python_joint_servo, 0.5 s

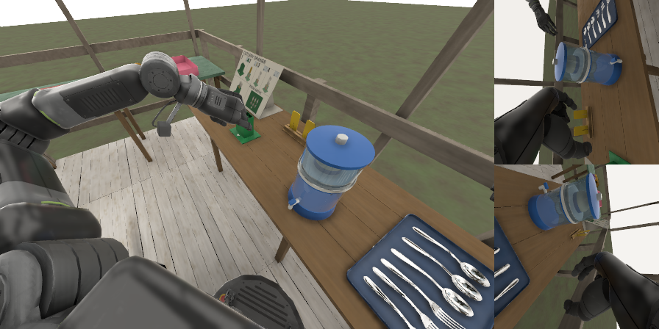R joints 100 91 -82 114 102 -54 -57, 450 -388 273, 53 -21 -82, 37 93 1, 44, tips 15 17 124, 24 76 125, 6 76 125, -10 41 66, -21 39 59. L joints 116 75 -97 121 104 -49 -52, 455 235 289, 59 4 -81, -8 100 -1, 44, tips 15 -6 124, 15 -87 125, 6 -43 74, -10 -40 66, -22 -39 60. Torso joints 268. Base. Head 24 45. Camera 95 33 576, 60 29 -75, 40 -91 -2
right.servo_j([1.746, 1.586, -1.436, 1.996, 1.785, -0.943, -1.000])
right.gripper.move(0.044)
right.move_thumb(0.015, 0.017, 0.124)
right.move_index(0.024, 0.076, 0.125)
right.move_middle(0.006, 0.076, 0.125)
right.move_ring(-0.010, 0.041, 0.066)
right.move_little(-0.021, 0.039, 0.059)
left.servo_j([2.019, 1.311, -1.700, 2.106, 1.813, -0.856, -0.911])
left.gripper.move(0.044)
left.move_thumb(0.015, -0.006, 0.124)
left.move_index(0.015, -0.087, 0.125)
left.move_middle(0.006, -0.043, 0.074)
left.move_ring(-0.010, -0.040, 0.066)
left.move_little(-0.022, -0.039, 0.060)
torso.move(0.268)
base.move(0.000, 0.000, 0.000)
head.move(0.417, 0.786)

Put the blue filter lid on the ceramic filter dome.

right.servo_j([1.745, 1.585, -1.436, 1.996, 1.783, -0.942, -0.999])
right.move_ring(-0.010, 0.040, 0.066)
left.servo_j([1.983, 1.448, -1.688, 2.100, 1.823, -0.892, -0.983])
left.move_thumb(0.015, -0.007, 0.124)
left.move_middle(0.006, -0.044, 0.074)
